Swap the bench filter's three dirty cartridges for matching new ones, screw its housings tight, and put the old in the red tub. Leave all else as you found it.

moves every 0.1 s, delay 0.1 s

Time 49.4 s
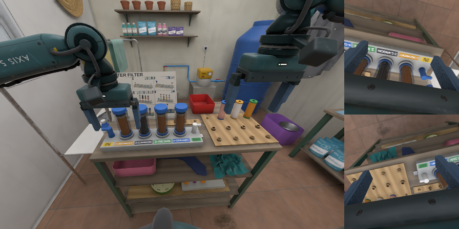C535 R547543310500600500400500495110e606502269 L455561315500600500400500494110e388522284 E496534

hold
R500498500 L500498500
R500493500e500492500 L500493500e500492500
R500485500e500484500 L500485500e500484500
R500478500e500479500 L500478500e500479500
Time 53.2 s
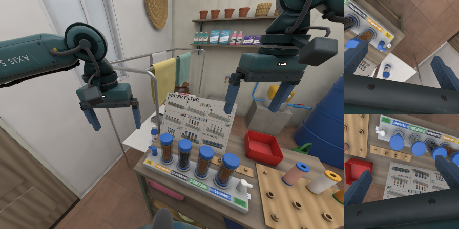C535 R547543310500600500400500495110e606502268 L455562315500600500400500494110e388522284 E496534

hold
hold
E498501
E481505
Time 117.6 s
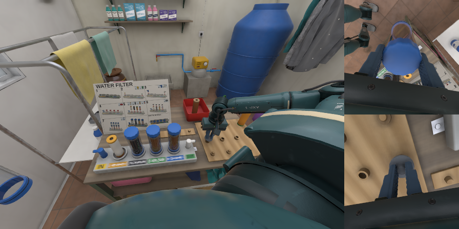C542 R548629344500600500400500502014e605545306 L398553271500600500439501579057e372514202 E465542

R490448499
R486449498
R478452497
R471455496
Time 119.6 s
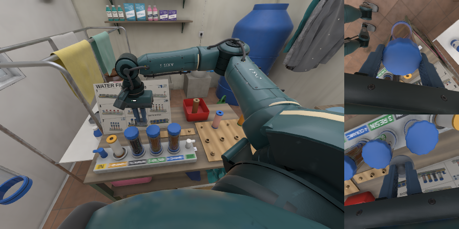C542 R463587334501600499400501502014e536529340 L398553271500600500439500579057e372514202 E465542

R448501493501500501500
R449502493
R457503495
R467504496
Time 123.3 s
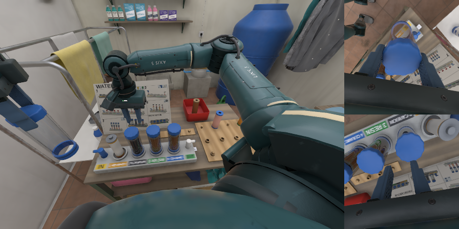C542 R463584331500600500400500502034e533527340 L416551300499600499440500580057e383507230 E465542

R550501513 L528502545
R551501512 L526506542501500499500
R551501512 L523513537
R550501512500499500500 L516519526
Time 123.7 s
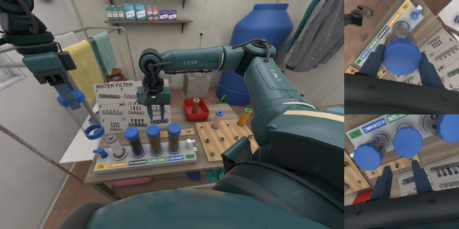C542 R484585336500600500400500503034e555530339 L428553318500600499440501580057e396507248 E465542

R550501512 L508526514
R550501512e547507479 L502528504
R550501512 L499527500
R550501513 L499519500
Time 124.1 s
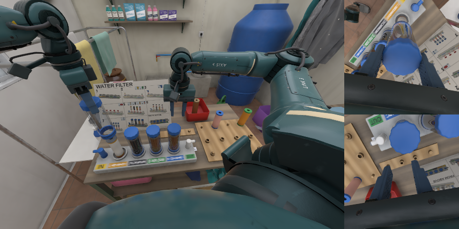C542 R506585340499600500400499502034e577533331 L431563323500600500440500580057e400512255 E465542

R551501513 L500509500
R550501513
R550501513
R545501511
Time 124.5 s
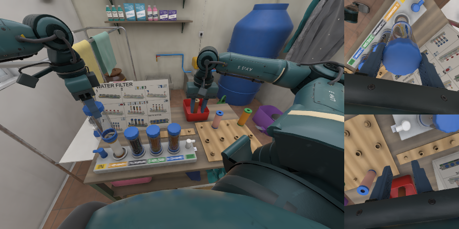C542 R527586345500600500400500502034e594539319 L431567323500600500440500580057e398514255 E465542

R536502509
R524501506
R510500503
hold
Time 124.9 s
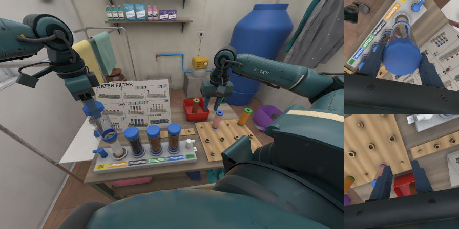C542 R540586348500600500400500502034e602543310 L431567323500600500440500580057e398514255 E465542

hold
hold
L500501499
L499503498
L499508499
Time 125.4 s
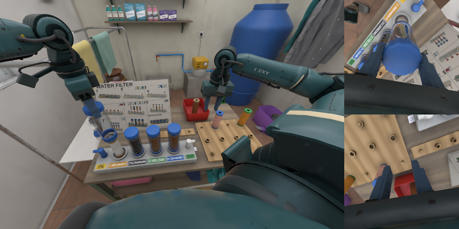C542 R541586348500600500400500502034e602543309 L431567323500600500440500580057e398514255 E465542

L500512500
L500518500
L500524500
L500534500
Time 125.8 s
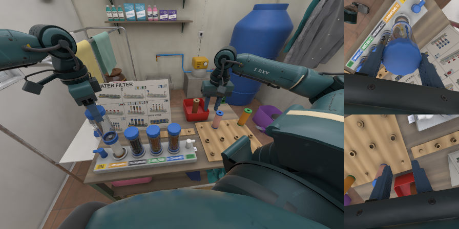C542 R541586348500600500400500502034e602543309 L431571323500600500440500580057e397517255 E465542

L500541500
L500542500
L500538500
L500529500
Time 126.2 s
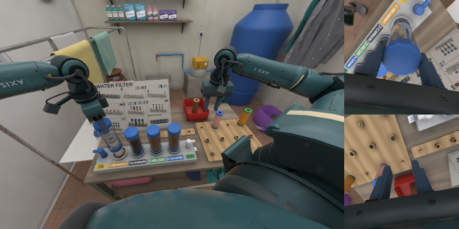C542 R541586348500600500400500502034e602543309 L431589323500600500440500580057e396524257 E465542

L500520500
L500510500
hold
hold
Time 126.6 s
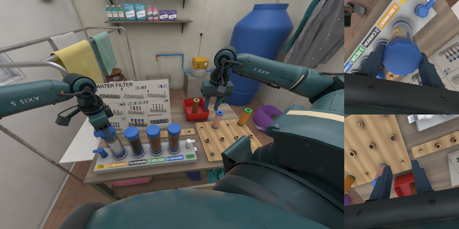C542 R541586348500600500400500502034e602543309 L431598323500600500440500580057e395529258 E465542

hold
L501500500
L501501500500499500500
L501504500
L500507500
L500505500
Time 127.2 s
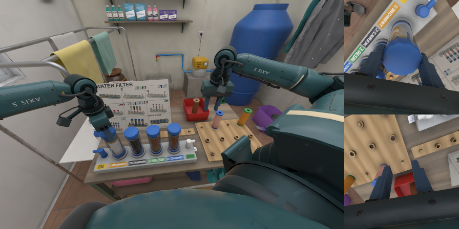C542 R541586348500600500400500502034e602543309 L431598323500600500439500579057e395529258 E465542

hold
hold
L500501500500523500500
L500501500500546500500e500501500
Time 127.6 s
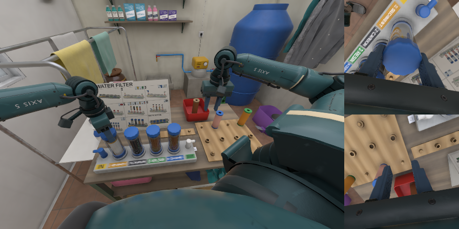C542 R541586348500600500400500502034e602543309 L431600323500600500439500579057e395529258 E465542

L499501500500556500500
L499501500500558500500
L499501501500557500500
L499501501500557500500
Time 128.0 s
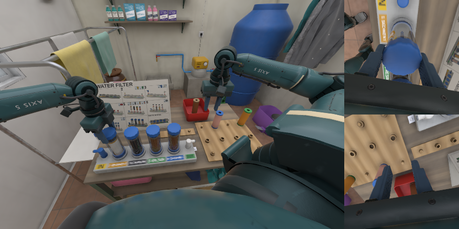C542 R541586348500600500400500502034e602543310 L431600323500600500519500598057e395531258 E465542

L499501501500557500500
L499501502501557500500
L499501502501557500500
L500501502501557500500
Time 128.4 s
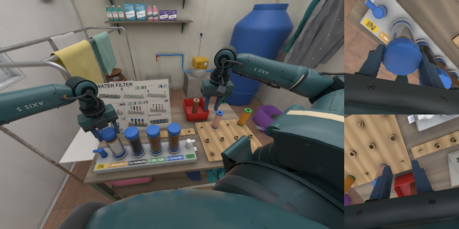C542 R541586348500600500400500502034e602543310 L431600323500600500580500560057e394533258 E465542

L500501502501557500500
L500501503501557500500
L500501503501557499500
L501501503501558499500
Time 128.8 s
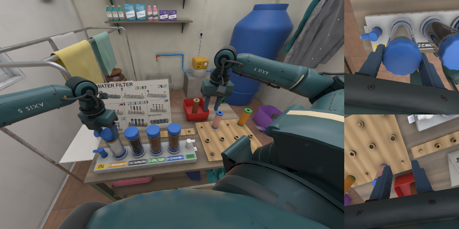C542 R541586348500600500400500502034e602543310 L431600323500600500596500472057e394535258 E465542

L501501503501557499500
L501501502500557499500
L501501502500557499500e501500501
L502501502500558499500
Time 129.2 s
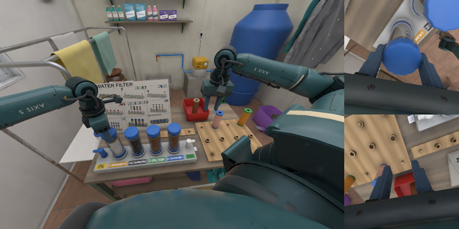C542 R541586348500600500400500502034e602543310 L431600323500600500544500410057e394537258 E465542

L502501502500557499500
L502501502500557499500
L502501501500557499500
L502501501500557499500
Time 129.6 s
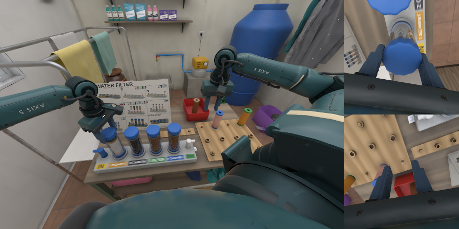C542 R541586348500600500400500502034e602543310 L431600323500600500463500407057e394537258 E465542

L501501501499557499500
L501501501499557499500
L501501501500558500500
L501501500500553500500
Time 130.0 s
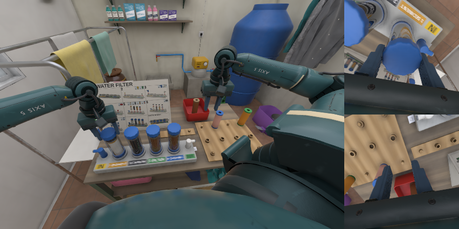C542 R541586348500600500400500502034e602543310 L431600323500600500406500465057e393539258 E465542

L501501500500534500500
L500502500500509500514
L500502500500480500500
L500501501500458500500
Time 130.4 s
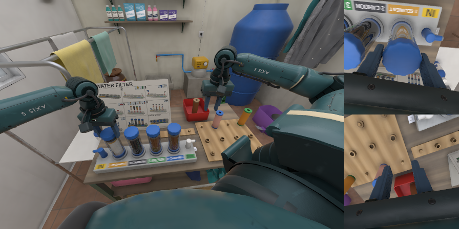C542 R541586348500600500400500502034e602543310 L431600323500600500400500503061e393540258 E465542

L500499501500448500500e502495502
L500499500500447500500
L500500500500446500500
L500500499500445500500
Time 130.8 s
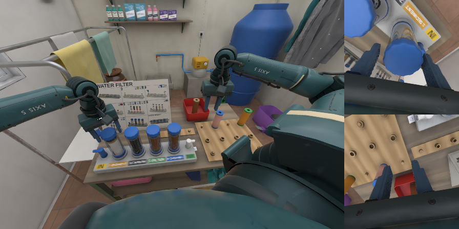C542 R541586348500600500400500502034e602543309 L431600323500600500427500432071e394538258 E465542

L500500500500446500500
L500500500500446500500
L500500500500446500500
L500500500500446500500
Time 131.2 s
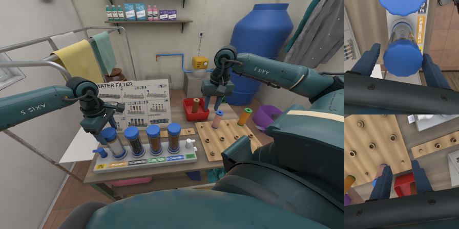C542 R541586348500600500400500502034e602543309 L431600323500600500497500400071e394538258 E465542

L500500500500447500500
L500500500500446500500e500494499
L500500500500447500500
L500500500500446500500
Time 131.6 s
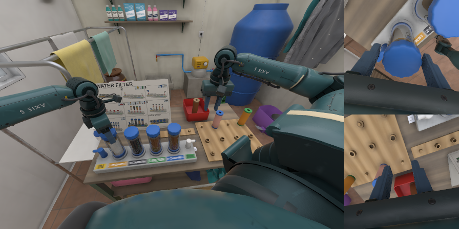C542 R541586348500600500400500502034e602543309 L431601323500600500568500427071e394537258 E465542

L500500500500446500500
L500500500500446500500
L500500500500446500500
L500500500500446500500
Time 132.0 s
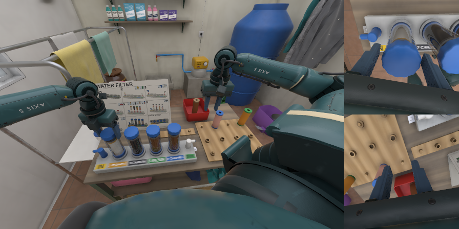C542 R541586348500600500400500502034e602543309 L431601323500600500600500497071e394535258 E465542

L500500500500446500500
L500500500500446500500
L500500500500446500500
L500500500500446500500e503492502
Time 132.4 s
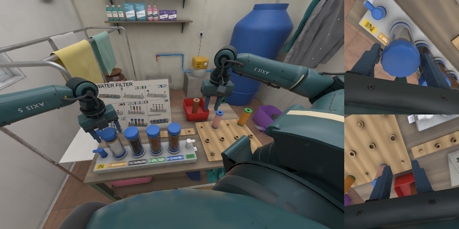C542 R541586348500600500400500502034e602543309 L431601323500600500579500561071e394534258 E465542

L500500500499446500500
L500499500500450500460
L500500500500469500460
L500500500500494500460
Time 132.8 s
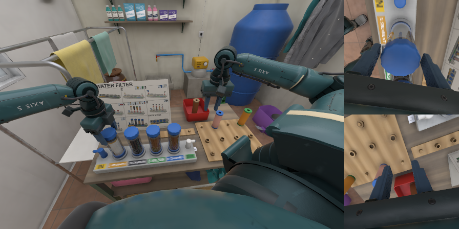C542 R541586348500600500400500502034e602543309 L431601323500600500508500600066e395531258 E465542

L500500500500522500460
L500500502500543500490
L500500502500552500490
L500500502500554500490
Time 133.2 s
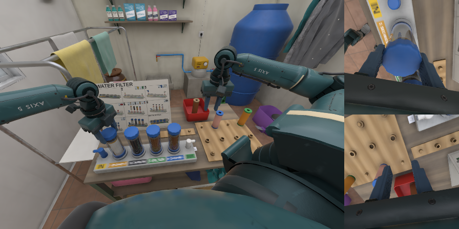C542 R541586348500600500400500502034e602543310 L431601323500600500543500590057e395532258 E465542

L500500502500554500500
L500500502500554500500
L500500502500555500500
L500500502500555500500
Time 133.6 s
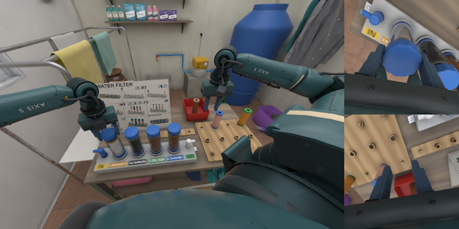C542 R541586348500600500400500502034e602543310 L431601323500600500594500534057e394534258 E465542

L500500502500555500500
L500500502500554499500
L500500502500555499500
L500500502500555499500
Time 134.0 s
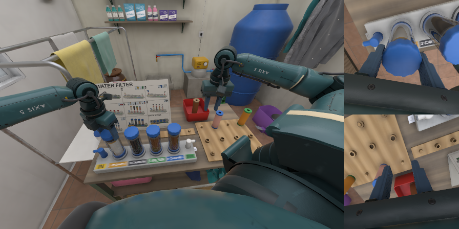C542 R541586348500600500400500502034e602543310 L431601323500600500590500457057e394536258 E465542

L500500502500555499500
L500500502500554499500
L500501502500554499500e501499501
L500501502500555499500
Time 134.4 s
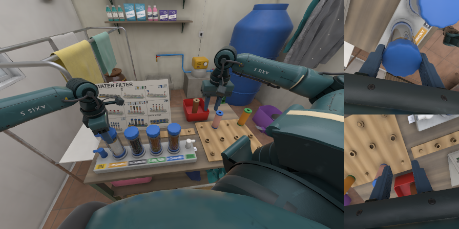C542 R541586348500600500400500502034e602543310 L431601323500600500534500406057e394538258 E465542

L500501502500555500500
L500501502500555500500
L500501502500554500500
L500501502500555500500
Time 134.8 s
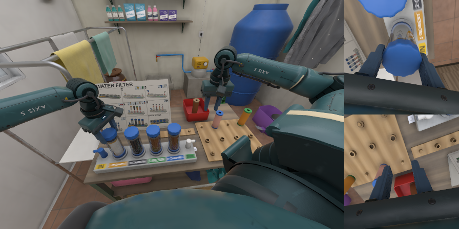C542 R541586348500600500400500502034e602543310 L431601323500600500457500410057e394538258 E465542

L500501502500555500500
L500501502500554500500
L500501502500554500500
L500501502500552500500
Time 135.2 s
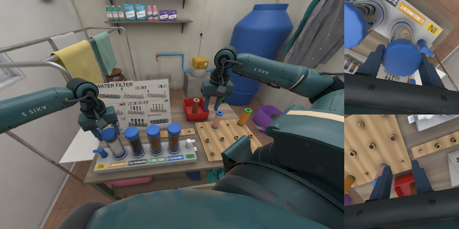C542 R541586348500600500400500502034e602543310 L431601323500600500406500466057e393539258 E465542

L500500502500533500500
L500500502500514500500
hold
hold
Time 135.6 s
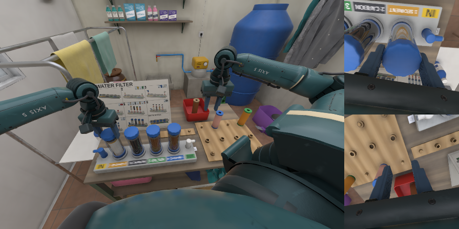C542 R541586348500600500400500502034e602543310 L431601323500600500400500505057e393540258 E465542

L500500502500478500514
L500500502500456500500
L500501501499447500500
L500500499500447500500
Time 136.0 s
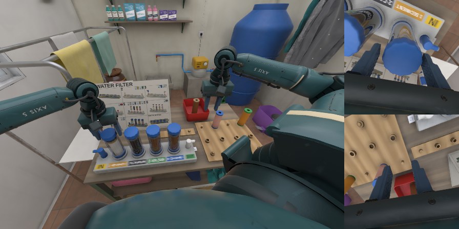C542 R541586348500600500400500502034e602543309 L431601323500600500403500474070e394540258 E465542

L500500499500446500500
L500500500500446500500e501495501
L500500500500446500500
L500499500500447500500
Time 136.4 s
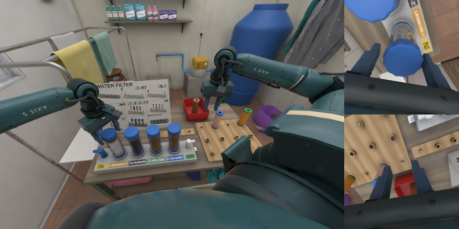C542 R541586348500600500400500502034e602543309 L431602323500600500459500409071e394539258 E465542

L500500500500446500500
L500500500500446500500
L500500500500446500500
L500500500500447500500
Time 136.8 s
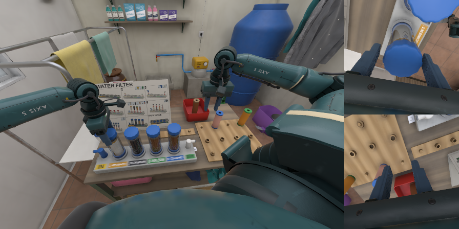C542 R541586348500600500400500502034e602543309 L431601323500600500535500406071e394538258 E465542

L500500500500446500500
L500500500500445500500
L500500500500446500500e501494500
L500500500500446500500
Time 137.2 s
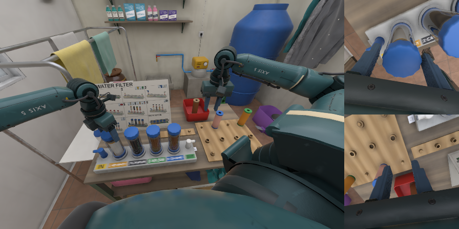C542 R541586348500600500400500502034e602543309 L431601323500600500591500459071e394537258 E465542

L500500500500447500500
L500500500500446500500
L500500500500446500500
L500500500500446500500
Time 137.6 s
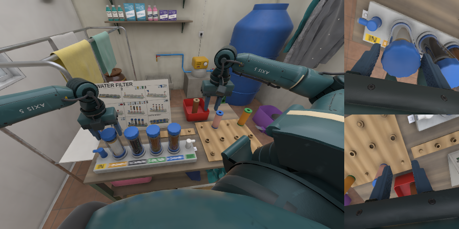C542 R541586348500600500400500502034e602543309 L431601323500600500593500536071e394535258 E465542

L500500500500446500500
L500500500500447500500
L500500500500447500500
L500500500499450500460
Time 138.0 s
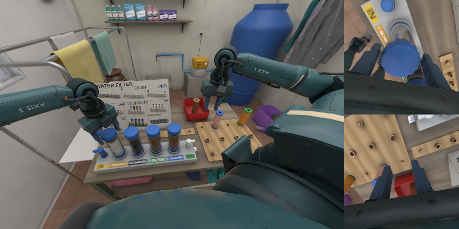C542 R541586348500600500400500502034e602543309 L431601323500600501541500591071e394534258 E465542

L500500500499469500460
L500500500500493500460
L500500500500521500460e501498501
L500500502501542500490
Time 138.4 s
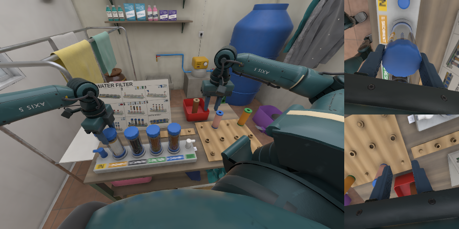C542 R541586348500600500400500502034e602543310 L431601323500600499510501599058e395533259 E465542

L500500502501552500490
L500500502501554500490
L501500502501555499500
L501500502501555499500
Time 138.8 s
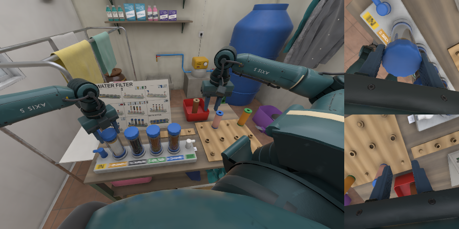C542 R541586348500600500400500502034e602543310 L431602323499600500574501567057e395534258 E465542

L501500502501555499500
L500500502500555499500
L500500502500555499500
L500500502500554499500
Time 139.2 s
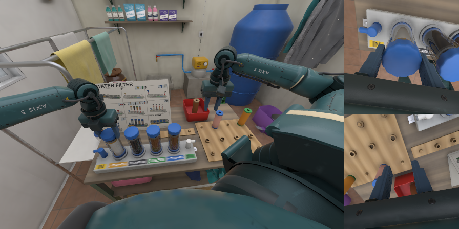C542 R541586348500600500400500502034e602543310 L431602323499600500600501494057e394536258 E465542

L500500502500554499500
L500500502500555499500
L500500502500554499500
L500500502500554499500
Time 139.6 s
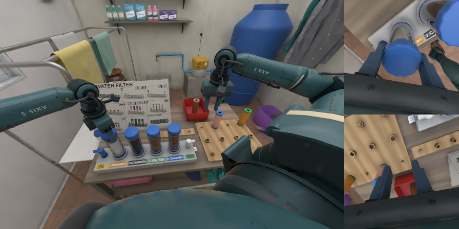C542 R541586348500600500400500502034e602543310 L431602323499600500574501433057e394537258 E465542

L500500502499555499500
L500500502499555499500
L500500502499555499500e502500502
L500500501499555500500
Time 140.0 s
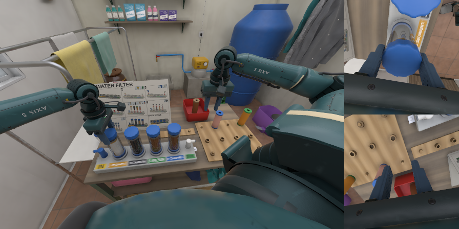C542 R541586348500600500400500502034e602543310 L431602323500600501496501400057e393539258 E465542

L500500501499555500500
L500500502499555500500
L500500502499554500500
L500500502500554500500
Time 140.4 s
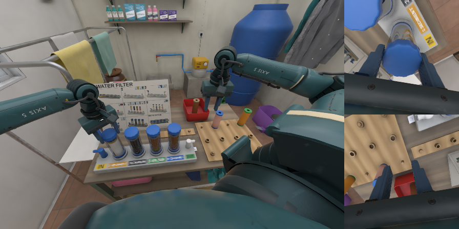C542 R541586348500600500400500502034e602543310 L431602323500600500426500433057e393539258 E465542

L500500502500555500500
L500500502500551500500
L500500502500532500500
L500500502500513501500
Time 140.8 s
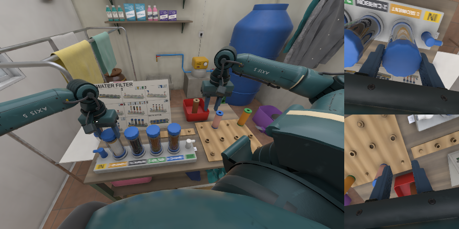C542 R541586348500600500400500502034e602543310 L431602323500600500400500499057e393540258 E465542

hold
hold
L500500502500479501514
L500500502500457501500
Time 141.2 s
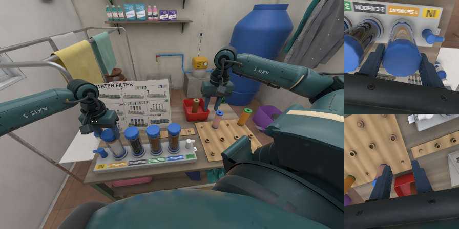C542 R541586348500600500400500502034e602543310 L431602323500600500400500501057e393540258 E465542

L500500501499447500500
L500500500500447500500e501496501
L500500499500446500500
L500500499500446500500
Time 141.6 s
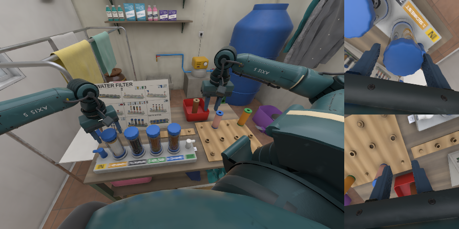C542 R541586348500600500400500502034e602543309 L431602323500600500427500432071e394539258 E465542

L499500500500447500500
L500500501500447500500
L500500500500446500500
L500500500500446500500
